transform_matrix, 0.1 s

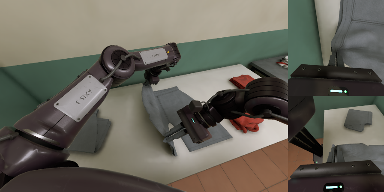R 299 -34 252, -35 64 -69, 87 49 1, 6. L 659 137 154, 14 39 -91, -82 -47 -33, 3. Base. Head 14 49. Camera 132 17 644, 64 16 -75, 25 -97 0
right matrix: -0.337 0.874 -0.349 0.299 0.600 0.485 0.636 -0.034 0.725 0.005 -0.688 0.252; gripper: 0.006
left matrix: 0.551 -0.822 0.144 0.659 -0.796 -0.466 0.386 0.137 -0.250 -0.328 -0.911 0.154; gripper: 0.003
base: 0.000 0.000 0.000
head: 0.250 0.849

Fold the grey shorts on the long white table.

right matrix: -0.315 0.874 -0.369 0.305 0.565 0.485 0.668 -0.044 0.763 0.002 -0.646 0.262; gripper: 0.007
left matrix: 0.557 -0.817 0.149 0.664 -0.789 -0.463 0.404 0.129 -0.261 -0.343 -0.902 0.162; gripper: 0.001
